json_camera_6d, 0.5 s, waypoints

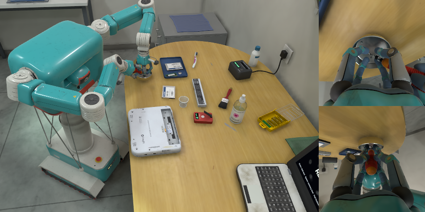R -129 -194 1415, 42 4 91, -28 -94 17, 17, tips 0 -16 122, 14 0 122, 0 14 122, -16 0 122. L -89 -194 1491, -3 72 70, 16 69 -71, 22, tips 0 18 123, 18 0 123, 0 -18 123, -18 0 123. Base. Camera 1674, 3 -72 -69
{"right": {"position": [-0.129, -0.194, 1.415], "rotation": [-0.864, 0.328, 0.381, -0.282, -0.944, 0.173], "gripper": 0.017, "thumb": [0.000, -0.016, 0.122], "index": [0.014, 0.000, 0.122], "middle": [0.000, 0.014, 0.122], "ring": [-0.016, 0.000, 0.122]}, "left": {"position": [-0.089, -0.194, 1.491], "rotation": [0.987, -0.087, 0.134, 0.157, 0.691, -0.706], "gripper": 0.022, "thumb": [0.000, 0.018, 0.123], "index": [0.018, 0.000, 0.123], "middle": [0.000, -0.018, 0.123], "ring": [-0.018, 0.000, 0.123]}, "base": [0.000, 0.000, 0.000]}

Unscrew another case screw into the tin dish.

{"right": {"position": [-0.129, -0.195, 1.416], "rotation": [-0.864, 0.328, 0.382, -0.282, -0.944, 0.173], "gripper": 0.002, "thumb": [0.000, 0.006, 0.107], "index": [-0.016, 0.009, 0.100], "middle": [0.005, -0.022, 0.092], "ring": [0.014, 0.009, 0.101]}, "left": {"position": [-0.090, -0.194, 1.491], "rotation": [0.987, -0.087, 0.134, 0.157, 0.691, -0.706], "gripper": 0.007, "thumb": [0.000, 0.008, 0.124], "index": [0.010, 0.000, 0.123], "middle": [0.000, -0.010, 0.123], "ring": [-0.010, 0.000, 0.123]}, "base": [0.000, 0.000, 0.000]}
